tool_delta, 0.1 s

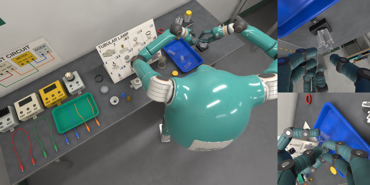R 384 901 768, -70 67 23, 65 74 -17, 1, tips 0 -11 145, 12 10 147, -12 4 145. L 350 919 784, 69 67 27, -5 -33 94, 22, tips 0 20 145, 12 -19 147, -12 -20 147. Base. Camera 1074, -4 92 39, 100 5 0

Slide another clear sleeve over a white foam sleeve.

R500500500500500500499t500505498i500493498m500500501 L500500500500500500505t500502500i500498500m500498500
